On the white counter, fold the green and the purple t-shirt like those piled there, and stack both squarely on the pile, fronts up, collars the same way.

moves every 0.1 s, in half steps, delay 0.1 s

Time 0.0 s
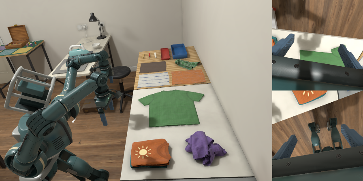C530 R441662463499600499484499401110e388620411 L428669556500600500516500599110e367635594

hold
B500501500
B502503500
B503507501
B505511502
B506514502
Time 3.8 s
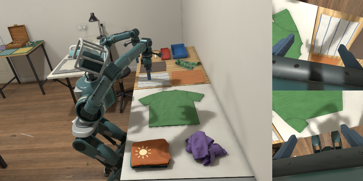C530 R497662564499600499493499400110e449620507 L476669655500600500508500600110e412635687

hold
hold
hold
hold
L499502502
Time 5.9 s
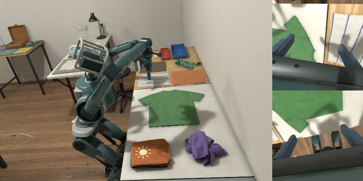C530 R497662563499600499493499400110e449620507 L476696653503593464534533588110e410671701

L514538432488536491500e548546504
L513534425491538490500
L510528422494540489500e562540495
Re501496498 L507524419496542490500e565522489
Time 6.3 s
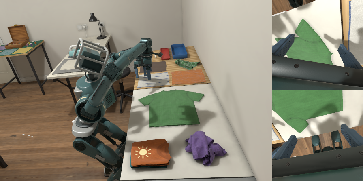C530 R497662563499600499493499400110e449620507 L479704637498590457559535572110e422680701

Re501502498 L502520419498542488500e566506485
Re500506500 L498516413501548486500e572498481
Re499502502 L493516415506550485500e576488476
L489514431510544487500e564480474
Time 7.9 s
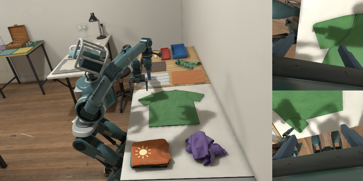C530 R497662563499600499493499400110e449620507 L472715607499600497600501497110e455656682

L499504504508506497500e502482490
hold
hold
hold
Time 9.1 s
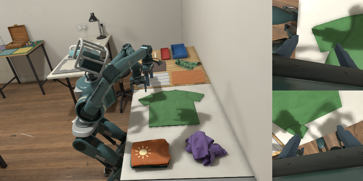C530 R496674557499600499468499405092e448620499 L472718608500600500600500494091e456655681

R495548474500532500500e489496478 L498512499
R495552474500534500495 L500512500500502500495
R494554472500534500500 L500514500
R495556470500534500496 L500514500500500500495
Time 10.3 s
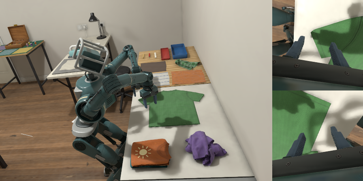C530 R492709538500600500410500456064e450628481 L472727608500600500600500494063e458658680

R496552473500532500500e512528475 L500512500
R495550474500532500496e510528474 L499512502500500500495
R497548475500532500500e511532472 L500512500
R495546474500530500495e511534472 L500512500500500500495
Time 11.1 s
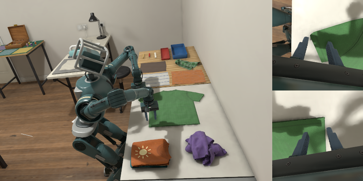C530 R490729528500600500400500497045e455642470 L472732608500600500600500494045e459660680

R497524486500516500500e504528480 L498506499
R498520488500512500500e502522484 L498506499
R499512493500506500500
R499504497500502500500
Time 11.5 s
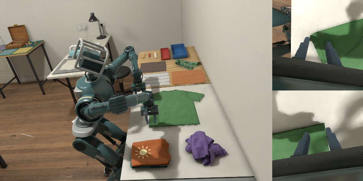C530 R490733526500600500400500506041e455647466 L472733608500600500600500494040e460660680

hold
hold
R502506501 L504506501
R504512500 L504512501
R504516500 L506516502
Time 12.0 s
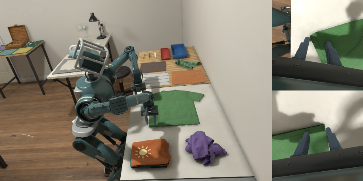C530 R490734526500600500400500506041e456647467 L472734608500600500600500493040e460661680

R504518500 L506518502
R504518500 L505518504
R504514500 L503514503
L502508501
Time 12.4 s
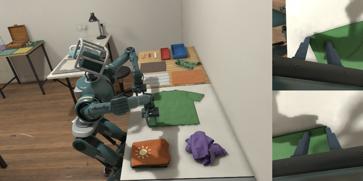C530 R491737526500600500400500506041e457649467 L473737608500600500600500493040e460663680

R502502501
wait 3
R500504500 L502506501
R500506500
hold
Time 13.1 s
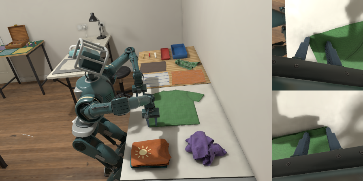C530 R491738526500600500400500506041e457649467 L473737608500600500600500493040e460663680

hold
R500504500500500500494 L502506501500500500495
hold
R500504500
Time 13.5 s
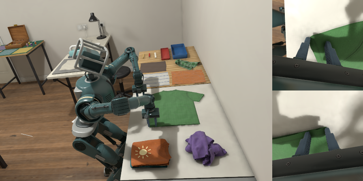C530 R491738526501600500400501506035e457649467 L474737608501600500600499493035e460663680

hold
R500504500499500502496 L499506502501500503496
hold
hold
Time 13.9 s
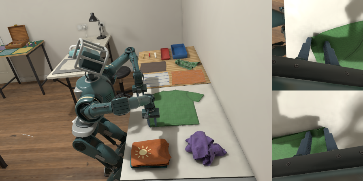C530 R491738526500600500400500506031e458649468 L474737608500600500600500493031e461663680

hold
R500504500502500501496 L499506502500500500495
hold
hold
hold
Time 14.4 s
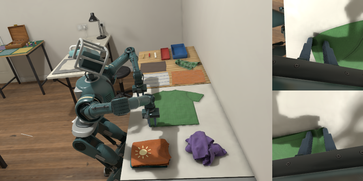C530 R491738526500600500400500506027e457649467 L474737608501600500600499493027e460663680

R498504499499500502496 L499506502499500502496
hold
hold
R500504500500500500500
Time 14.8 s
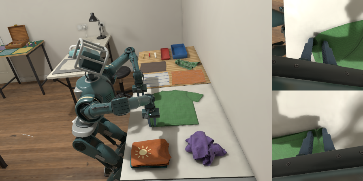C530 R491738526500600500400500506024e457649467 L474737608500600499600500493023e460663680

R500504500500500500495 L497506501502500501496
hold
hold
hold
R498504499499500502496 L500506500499500502495
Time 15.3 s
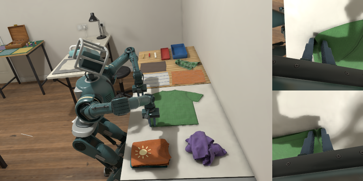C530 R491738526500600500400500506019e457649467 L474737608501600500600499493020e460663680

hold
hold
hold
R498504499500500500496 L497506501502500501496
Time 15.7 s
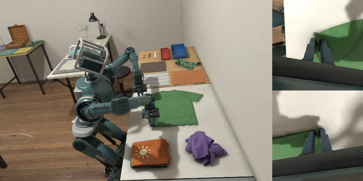C530 R491738526500600500400500506015e458649467 L474737608500600499600500493015e460663680

hold
hold
hold
R500504500501500503494 L500506500499500502494
R500504500501500503494 L500506500499500502494
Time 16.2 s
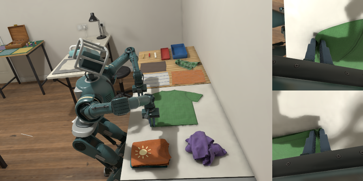C530 R491738526501600500400501506008e457649467 L474737608500600500600500493008e461663680

hold
R500504500500500500500
hold
R500504500500500500490 L497506501500500500490
hold
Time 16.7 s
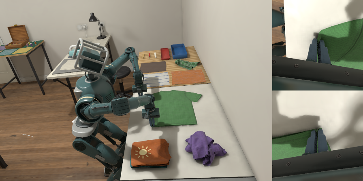C530 R491738526500600500400500506005e457649467 L474737608500600500600500493004e460663680

hold
hold
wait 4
R496498500499500502500 L496496500500500504500
R494490500500500504500 L491488501501500509500
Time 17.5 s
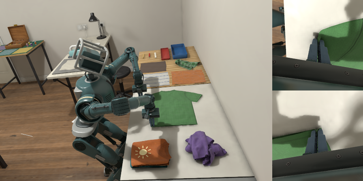C530 R491738526500600500400500506004e457649467 L473736608500600500600500493004e460663680

R491484501500500504500 L488480502500500511500e496488499
R489482500500500504500 L485476500500500511500
R485488500500500506500 L483482500502500512500
R480494501500500506500 L480488501501500513500
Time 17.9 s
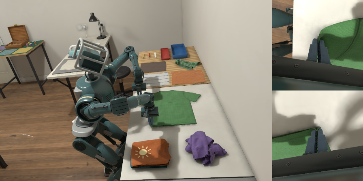C530 R488735526496600500400496506004e456648467 L470732608492600500599508493004e460661680

R476498501500500506500 L475490503500500515500
R469498503501500507500 L469490503500500515500
R464498503501500507500 L465492501502500516500
R462498502500500506500 L463492500502500518500
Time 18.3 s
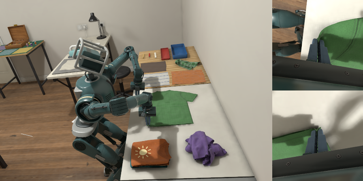C530 R482734527492600501401492506004e455648465 L464730609481598501598519494004e459661680

R461498502500500506500 L462492502502500518500
R458500503500500506500e490492494 L460494503502500518500
R456500502500500506500e489492496 L460494503502500518500e499498502
R456500502500500506500e491494494 L461494502501500520500e499498502
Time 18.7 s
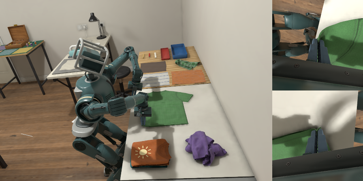C530 R473734527488599500401488506004e453647464 L456729610469595502595532494004e459661681

R458498503501500507500e492496493 L463494500500500517500e499500502
R462500502 L465496501500500515500
R467500502500500504500 L467496502501500513500
R470500501500500504500 L471496502501500513500
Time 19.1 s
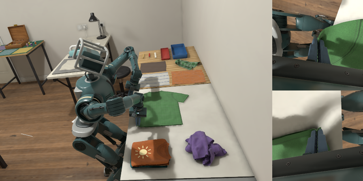C530 R465733528484599501401484506004e452646463 L448728610458591503591542494004e459662681

R476500501 L478496502500500511500
R480500501501500503500 L484498502500500506500
R489500500499500502500 L491498501500500504500
R496500500 L496500499
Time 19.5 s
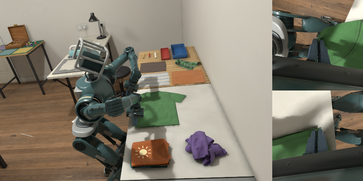C530 R461733528483598501402483506004e451646462 L445727610453588503588547494004e459662681

hold
hold
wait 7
R504496500500500504500 L506488500
R506492500501500509500 L515476500
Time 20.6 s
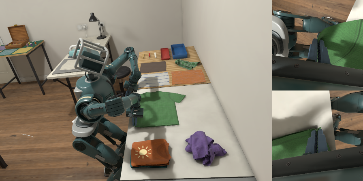C530 R461733528482598501402482506004e451646462 L445727610453588503588547494004e459662681

R511490500502500512500 L524468499
R513490499501500513500 L529464498
R513490499501500513500 L531464497
R513492499500500515500 L533466498
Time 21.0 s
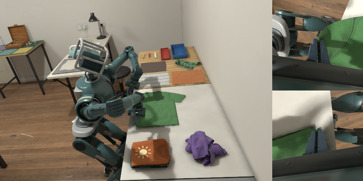C530 R463731528474596502404474506004e453648463 L450720610453588503588547494004e459660680

R513492499500500515500 L537470500e504484491
R515492500501500513500 L541472499e505482487
R515494500501500513500 L545476496501500503500
R515494500500500515500 L548476498500500504500
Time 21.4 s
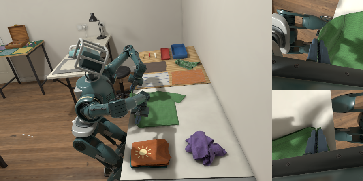C530 R466729528464593503407464506004e455650464 L458713609452588503588548494004e460657678

R515496500500500515500 L551480497500500506500
R513496499501500513500 L553482497500500506500
R513498499501500513500 L551486497500500504500
R513498499501500513500 L550492498500500504500e520496476
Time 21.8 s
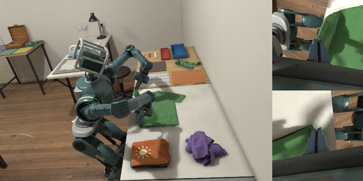C530 R469728527454589503411454506004e458653466 L469709609448586503585552494004e464656674

R513500499499500513500 L550500498501500507500e524500473
R513502499500500511500 L551508497501500507500e524502471
R513504499500500511500 L551516497501500507500
R513506499502498512500 L550520498501500507500
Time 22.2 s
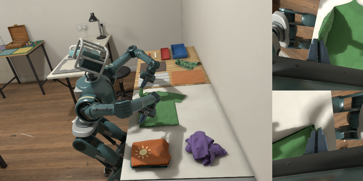C530 R472729527447585504416447506004e461655468 L480709608444583503583556495004e469657668

R513508499502500512500 L550526498500500506500
R512508498501500509500 L548528498500500506500
R511506500499500508500 L542530497500500506500
R508506501500500506500 L539532498500500504500
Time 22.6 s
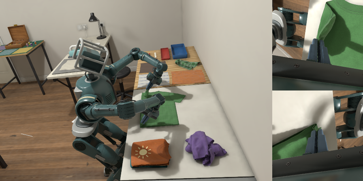C530 R475730527440580504420440505004e464658471 L490714607440580503580560495004e475662661

R508508501500500504500 L537536500500500504500
R509508499500500504500e508504512 L532540500500500504500e520518471
R506508500500500504500 L530548501501500503500
R506508502500500504500 L527550502501500503500
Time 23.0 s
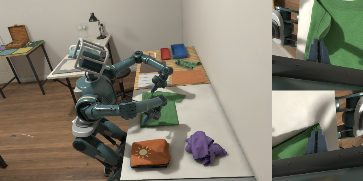C530 R477732527437578504422437505004e466659473 L498722607437577504577563495004e479666655

R504508501 L521544502
R504506501 L517534500
L508518501500500500500
hold
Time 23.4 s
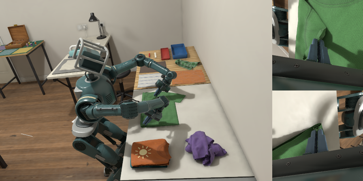C530 R477733527436577504423436505004e466661474 L502731607436577504576564495004e481671652

R500500500 L500500500
R500500500499500502500
hold
hold
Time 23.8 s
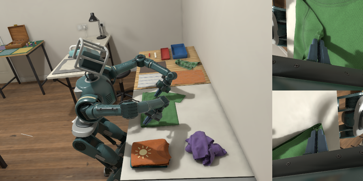C530 R477733527436576504424436505004e467661474 L502731607436577504576564495004e481671652

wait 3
R500500500500500500510 L500500500500500500510
R500498500500500500507 L500500500500500500507
hold
hold
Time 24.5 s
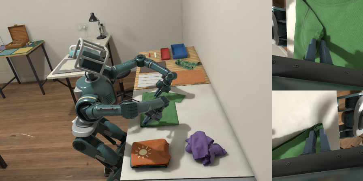C530 R477733527436577504424436505011e467661474 L502731607436577504576564495011e481671652

R500500500500500500511 L500498500500500500511
hold
R503498499500500500508 L502498501500500500507
R507496499 L506498500
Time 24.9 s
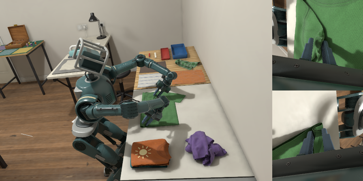C530 R478733527436577504424436505023e467661474 L502731607436577504576564495023e481671652

R513496499 L513498499
R524496499 L525496497
R533496498500500500503 L535494499500500500503
R539494498 L539492498
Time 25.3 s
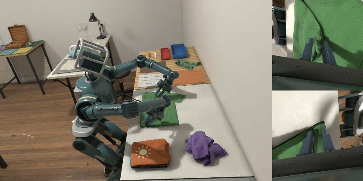C530 R483732527436577504424436505026e468661476 L507730607436576504576565495026e483672648

R539490498501500498503 L539490498501500498504
R542482497500500494500 L542484497501500492500e509494467
R545476496500500485504 L542478497500502485503e503478475
R551464497498500473500 L546466497500502474500
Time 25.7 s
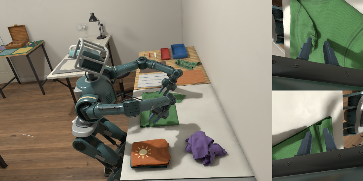C530 R492728526440580504420440505033e469661479 L516727606440580504579560495033e484671641

R553454497498500467504 L548460498498500467504
R553448497498500462500e481450499 L548456498496500462500
R548452498498500462503 L544458498498500462503
R542458497499500465500 L538462498499500465500
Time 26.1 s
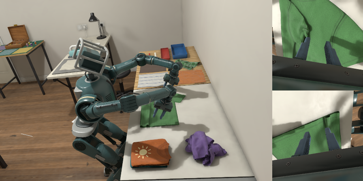C530 R503718526462593502408462506040e466652479 L526718606462592502592538494040e482663644

R533468498498500473500 L529470497498500473500
R518482498499500487500 L517484500499500487500
R506494500500500496500
hold
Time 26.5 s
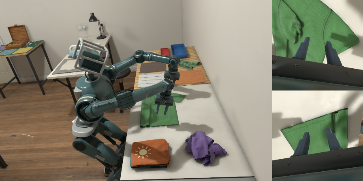C530 R507714525474597502404474506040e464648478 L530714606474596502596526494040e481659646

L498500499500500500500
hold
L500500500
L498502499501500498497
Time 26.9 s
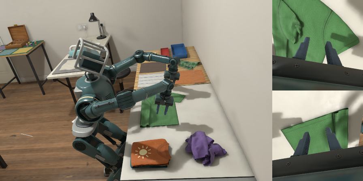C530 R507714525474597502404474506040e464648478 L529714606474596501596526494040e481659646

R504504500501500498500 L480508501500500496500
R508508501500500496497 L457514500499500491495
R513510501500500496500 L435518500499500487500e467482567
R514512501500500496500 L423522499498500484497e459480570
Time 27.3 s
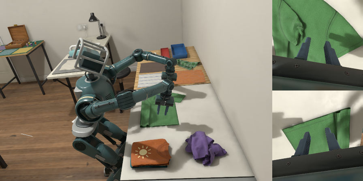C530 R509715526476597502403476506037e464649478 L522717606480598502598520493034e477657655

R517514500500500494500 L414526500498498482500
R519516501499500493500 L410528499498500482497
R521518502499500493500 L415530498498500484500
R523520501499500493497 L423532499499500487500
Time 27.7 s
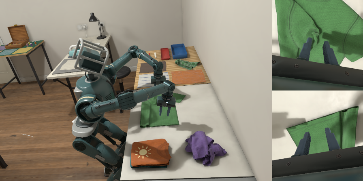C530 R512719526480598501402480506037e465650479 L504722606494600500600506494028e468656669

R523520501499500491500 L440532500499500491500e478500528
R523518501499500491500 L455530499499502493500
R523520501499500491500 L472532500
R525522501501500492500 L483536500500500500497
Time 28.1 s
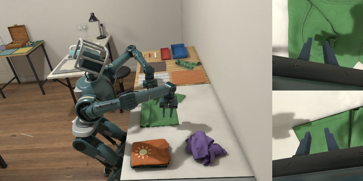C530 R517723526486599501401486506034e467652480 L494729606500600499600500493028e465657673

R525520501501500492500 L491534501
R523518501499500491497 L496524500
R522518500499500491500 L504514501
R522520500499500491500 L511506500
